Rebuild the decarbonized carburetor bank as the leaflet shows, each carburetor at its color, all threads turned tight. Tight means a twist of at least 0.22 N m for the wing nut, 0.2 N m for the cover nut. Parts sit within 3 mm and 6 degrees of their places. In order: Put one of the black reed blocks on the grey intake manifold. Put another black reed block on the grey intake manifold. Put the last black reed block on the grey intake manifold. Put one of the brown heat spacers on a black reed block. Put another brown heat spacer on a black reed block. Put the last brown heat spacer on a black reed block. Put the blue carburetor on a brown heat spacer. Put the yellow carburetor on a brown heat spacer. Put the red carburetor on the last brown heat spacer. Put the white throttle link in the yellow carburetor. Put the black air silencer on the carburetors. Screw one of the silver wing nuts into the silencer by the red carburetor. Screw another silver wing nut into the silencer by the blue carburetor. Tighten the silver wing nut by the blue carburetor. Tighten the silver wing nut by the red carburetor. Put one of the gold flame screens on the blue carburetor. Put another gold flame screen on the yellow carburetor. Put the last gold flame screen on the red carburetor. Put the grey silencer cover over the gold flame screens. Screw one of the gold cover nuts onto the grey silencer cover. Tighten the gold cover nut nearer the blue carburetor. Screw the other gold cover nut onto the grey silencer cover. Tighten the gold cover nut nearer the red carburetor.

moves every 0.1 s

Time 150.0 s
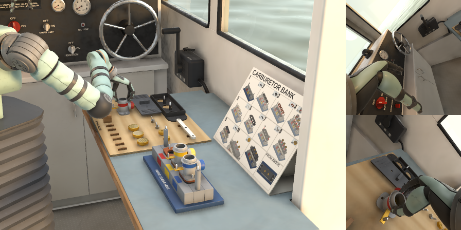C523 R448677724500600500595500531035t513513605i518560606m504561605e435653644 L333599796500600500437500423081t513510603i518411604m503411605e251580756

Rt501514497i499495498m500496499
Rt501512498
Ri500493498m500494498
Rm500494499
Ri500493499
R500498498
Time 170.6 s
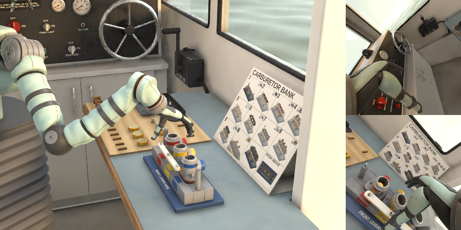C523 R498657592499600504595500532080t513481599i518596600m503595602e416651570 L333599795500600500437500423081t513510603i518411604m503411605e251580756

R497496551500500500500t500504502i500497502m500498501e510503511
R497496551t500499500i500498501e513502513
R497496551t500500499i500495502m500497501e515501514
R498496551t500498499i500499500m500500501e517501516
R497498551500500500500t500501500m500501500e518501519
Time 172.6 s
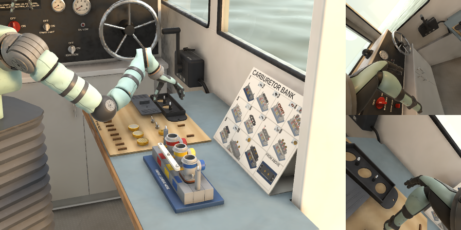C523 R495670706499600501595500531080t513486601i518593602m504594603e440652634 L333599795500600500437500423081t513510603i518411604m503411605e251580756

R498510549
R498511548
R498510545
R498509539
R498509531500500500500
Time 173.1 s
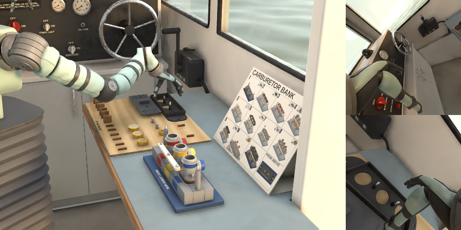C523 R494676731500600500595500531080t513486601i518593602m504594603e439643655 L333599796500600500437500423081t513510603i518411604m503411605e251580756

R499510521
R500510513
R499506505
R500501499
hold
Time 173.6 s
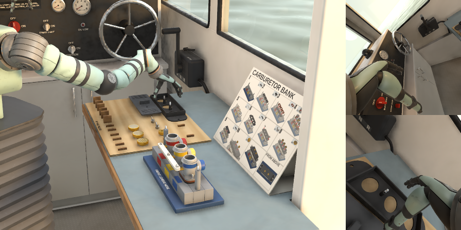C523 R494680737500600500595500531080t513486601i518593602m504594603e438639662 L333599796500600500437500423081t513510603i518411604m503411605e251580756

hold
hold
hold
hold
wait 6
R501504498
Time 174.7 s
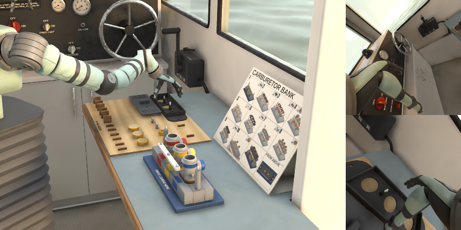C523 R494680736500600500595500531080t513486601i518593602m504594603e438639662 L333599796500600500437500423081t513510603i518411604m503411605e251580756

R503510498501499500500
R502511498
R501509498
R503507499500500500500
R505505500
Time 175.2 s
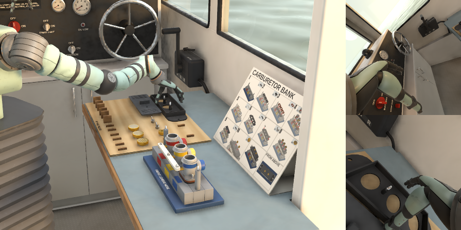C523 R496686736500600500595500532080t513485601i518593602m504594603e438638663 L333599795500600500437500423081t513510603i518411604m503411605e251580756

R505505501
R504505500
hold
hold
R500500499
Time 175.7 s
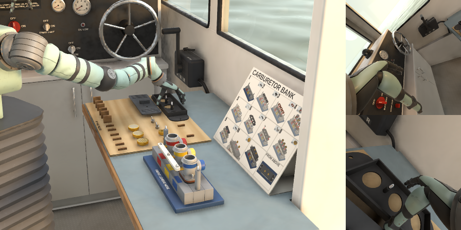C523 R497688737500600500595500532080t513484601i518593602m504594603e437636665 L332599795500600500437500423081t513510603i518411604m503411605e251580756

Rt499502501
hold
hold
Ri500495502m500496502
Rt500502501i500493503m500495502
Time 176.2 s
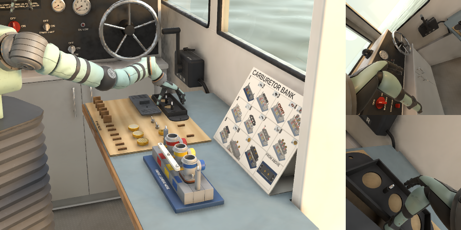C523 R497688737499600500595500532080t513484601i518591603m504592604e437636665 L333599796500600500437500423081t513510603i518411604m503411605e251580756

Rm500495501
Ri500496501m500495500
Ri500496500m500495500
Ri500495500m500494500
Ri500495500m500494500
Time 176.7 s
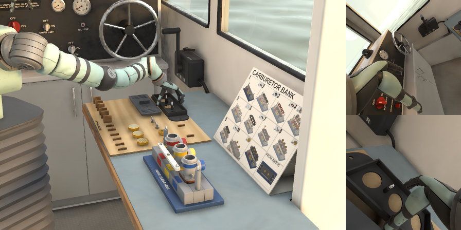C523 R497688737500600500595500532080t513484601i518582605m504583605e437636665 L332599795500600500437500423081t513510603i518411604m503411605e251580756

Rt500502500i500494500m500494500
Ri500494500m500494500
Rt500503501i500499500m500499500
Rt500510504i500497501m500499501
Rt500515505i500494501m500498500
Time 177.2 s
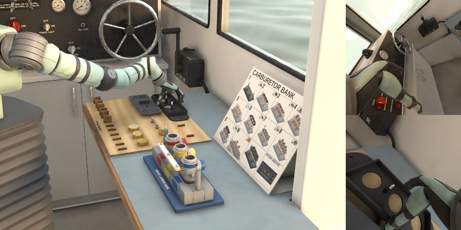C523 R497688737500600500595500532080t512484601i518580605m504580605e437636665 L333599795500600500437500423081t513510603i518411604m503411605e251580756

Rt501518505i500491501m500496500
Rt501516504m500495500
Ri500490501m500494500
hold
hold
Rt500509503i500492501m500496500
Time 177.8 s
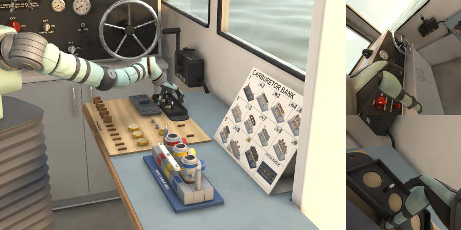C523 R497688737500600500595500532080t513486602i518580605m504581605e437636665 L333599796500600500437500423081t513510603i518411604m503411605e251580756

Rt500503501i500498500m500499500
Rt500499500i500501500m500501500
Ri500502500m500502500
Rt500499500i500502500m500502500
Rt500499500i500502500m500502500
Rt500497499i500507499m500507500
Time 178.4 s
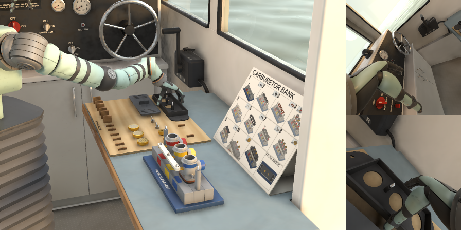C523 R497688737500600500595500532080t513483601i518584605m504584605e437636665 L333599796500600500437500423081t513510603i518411604m503411605e251580756

Rt500496497i500512496m500511498
Rt500497497i500508497m500509498
Rt500500499i500503498
Rt500505502i500501499
Rt500505503
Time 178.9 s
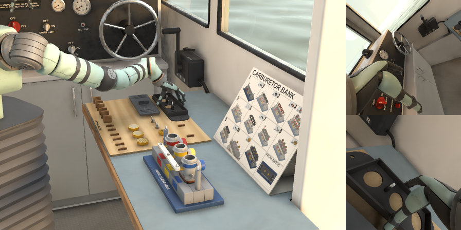C523 R497688737500600500595500532080t513483601i518590604m504594603e437636665 L333599796500600500437500423081t513510603i518411604m503411605e251580756

Ri500503498
Ri500503498
hold
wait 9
R499489498
R499480498
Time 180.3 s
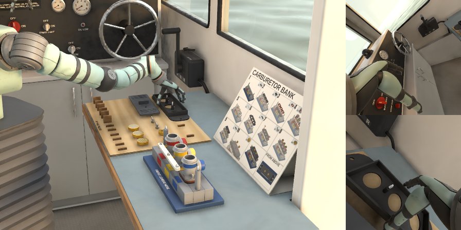C523 R497685737500600500595500532080t513485601i518590604m504594603e438636664 L333599796500600500437500423081t513510603i518411604m503411605e251580756

R500480498
R500484498
R500490499
Ri500503498
hold
Ri500503498
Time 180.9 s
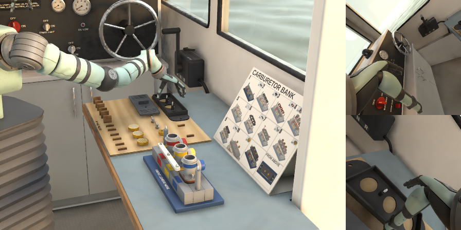C523 R497680737500600500595500532080t513485601i518590604m504594603e439636664 L333599796500600500437500423081t513510603i518411604m503411605e251580756

R499498498
R496495497
R492493495
R492498495
R494503496
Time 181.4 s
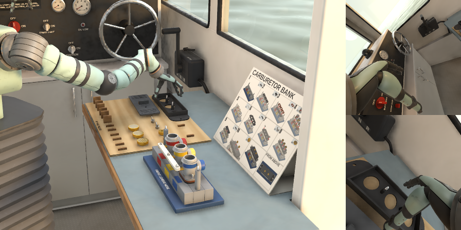C523 R495679736500600500595500532080t513485601i518590604m504594603e438639662 L333599795500600500437500423081t513510603i518411604m503411605e251580756

R496503497
hold
hold
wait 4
R503495500
R506493502500501500500
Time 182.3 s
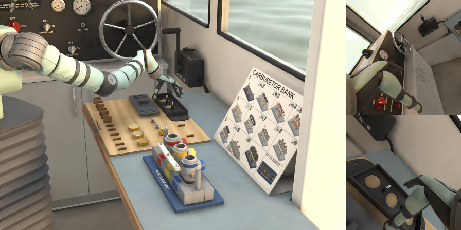C523 R495679736500600500595500532080t513485601i518590604m504594603e438639662 L333599795500600500437500423081t513510603i518411604m503411605e251580756

R506497501
R504502500
R502502499
hold
R500499498i500503498
hold
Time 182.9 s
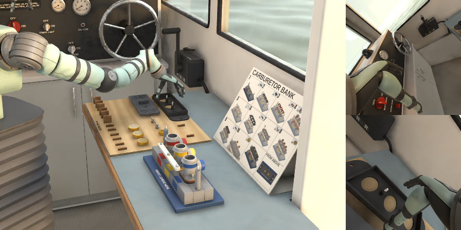C523 R497680737500600500595500531080t513485601i517590604m504594603e438637664 L333599795500600500437500423081t513510603i518411604m503411605e251580756

hold
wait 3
R501508500
R503516500
R502516499
R500513499
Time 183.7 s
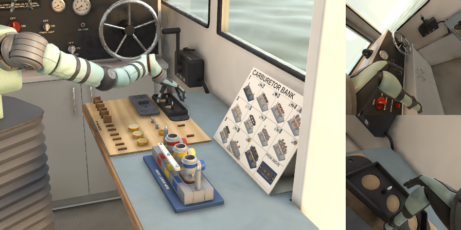C523 R498686737500600500595500531080t513485601i517590604m504594603e437636665 L333599796500600500437500423081t513510603i518411604m503411605e251580756

R499507499
hold
R500499498
R500499498
hold
Rt500502501i500496502m500497502
Ri500494502m500495502
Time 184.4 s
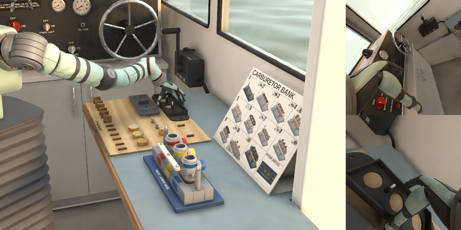C523 R497688738500600500595500531080t513485601i517588605m504592604e437636666 L333599796500600500437500423081t513510603i518411604m503411605e251580756

Rm500494501
Ri500498500m500494500
Ri500501500m500495500
Rm500494501
Rm500494500
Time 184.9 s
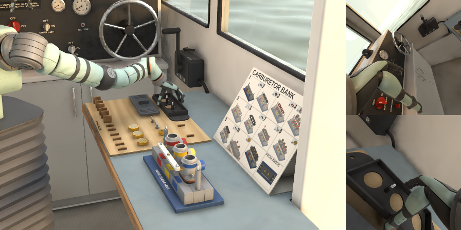C523 R497688738500600500595500531080t513485602i517588605m504583605e437636666 L333599796500600500437500423081t513510603i518411604m503411605e251580756

Rm500495500
Rt500504501m499500500
Rt500509503i500495502m500499501
Rt500513503i500492502m500497500
Rt500514504i500491502m500495500
hold
Rm500494500
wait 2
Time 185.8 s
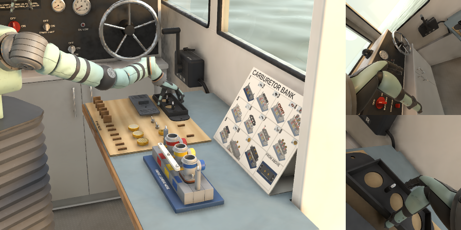C523 R497688738500600500595500531080t513488603i517585605m503583605e437635666 L333599796500600500437500423081t513510603i518411604m503411605e251580756

R500490496
R500481491e508505487
R501478477
R502478461
R503479451
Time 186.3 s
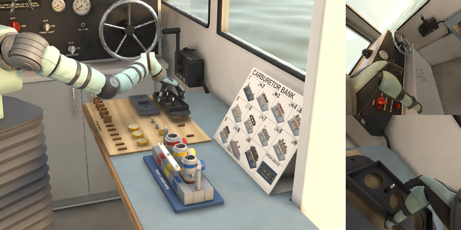C523 R498680728500600500595500531080t513488603i518584605m503583605e441642654 L333599796500600500436500423081t513510603i518411604m503411605e251580756

R504481447
R504482446
R504483447
R504483447
R503482447
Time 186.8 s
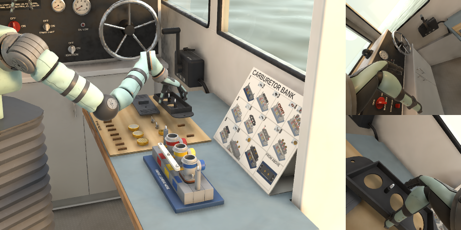C523 R499671700500600501595500531080t513489603i518584605m503583605e442651630 L333599795500600500437500423081t513510603i518411604m503411605e251580756

R503482447
R504483446e501500461
R504483447e501497460
R503482447e499496462
R503482447t499512503i499495502
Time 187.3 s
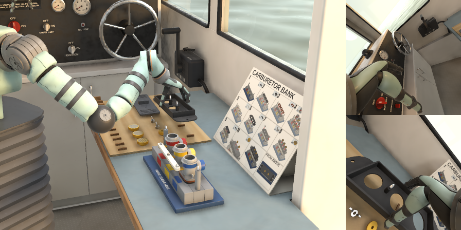C523 R501662671500600501595500531080t513489603i518584605m503583605e441652608 L333599795500600500437500423081t513510603i518411604m503411605e251580756

R503482447
R503482447
R504484447
R503487446
R503490445
